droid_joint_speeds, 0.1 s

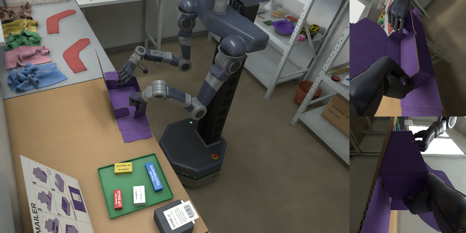R joints 30 0 -16 104 69 -58 -120, 524 -140 50, 86 10 -49, 10 93 36, 0, tips 17 47 121, 23 59 121, 6 44 75, -10 40 66, -21 39 60. L joints 2 31 -1 97 35 -103 -66, 505 112 61, 23 5 -97, -23 97 0, 0, tips 16 -38 124, 17 -50 125, 6 -46 63, -10 -42 56, -22 -42 51. Torso joints 532. Base. Camera 884 1059 1087, -38 -59 -72, -89 45 10

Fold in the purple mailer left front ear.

[-0.01, 0.00, -0.01, 0.00, -0.01, 0.02, 0.01, 1.00, 0.000, 0.000, 0.000, 0.000, 0.000, 0.000, 0.000, 0.000, 0.000, 0.000, 0.000, 0.000, 0.000, 0.000, 0.000, 0.02, 0.14, -0.09, -0.21, 0.30, -0.22, -0.53, 1.00, 0.000, 0.000, 0.000, 0.000, 0.000, 0.000, 0.000, 0.000, 0.000, 0.000, 0.000, 0.000, 0.000, 0.000, 0.000, 0.000, 0.000, 0.000, 0.00]
